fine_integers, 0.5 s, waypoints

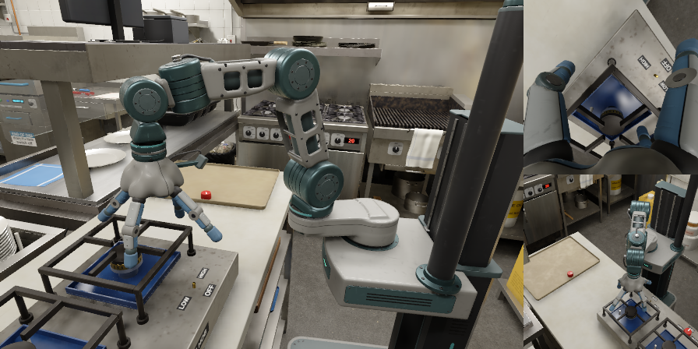R 530 250 1049, 1 1 -100, 13 99 1, 157, tips 0 -88 158, 123 0 139, 0 88 158, -124 0 138. Base. Camera 268 750 1400, 10 -92 -39, -99 -12 2
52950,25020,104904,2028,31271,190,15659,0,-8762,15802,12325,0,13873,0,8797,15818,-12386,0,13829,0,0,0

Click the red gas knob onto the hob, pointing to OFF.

53608,16965,108371,5948,30866,-29,11570,0,-6400,15728,12419,0,13792,0,6653,15758,-12450,0,13825,18,0,-6
